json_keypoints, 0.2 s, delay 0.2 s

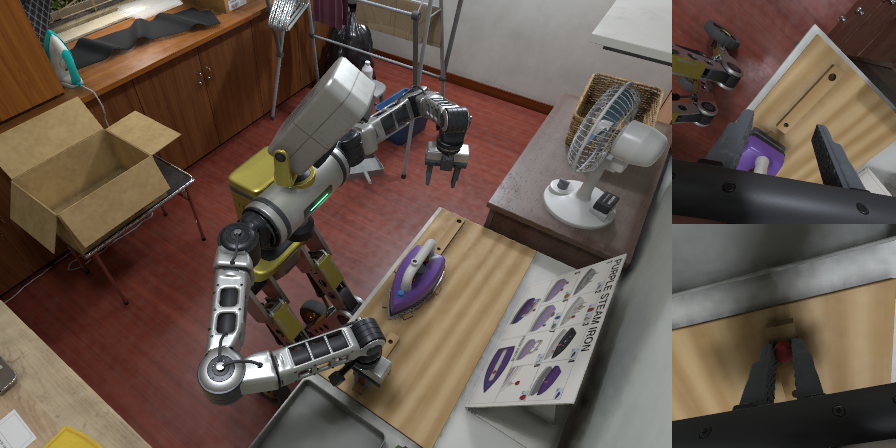R 401 -231 39, 0 0 -100, -100 2 0, 17. L 307 321 212, 0 0 -100, 90 43 0, 60. Base. Camera 602 -630 1065, -39 56 -74, 82 57 0
{"right": {"points": [400.9, -230.7, 158.7, 419.8, -231.5, 38.8, 382.5, -230.6, 38.7]}, "left": {"points": [306.8, 321.0, 331.8, 342.7, 338.2, 211.8, 270.8, 303.6, 211.8]}, "base": [0.0, 0.0, 0.000]}

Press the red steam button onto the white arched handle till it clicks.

{"right": {"points": [400.1, -228.7, 173.1, 414.6, -229.4, 53.2, 386.1, -228.7, 53.1]}, "left": {"points": [306.8, 320.8, 331.8, 342.8, 338.0, 211.8, 270.9, 303.4, 211.8]}}
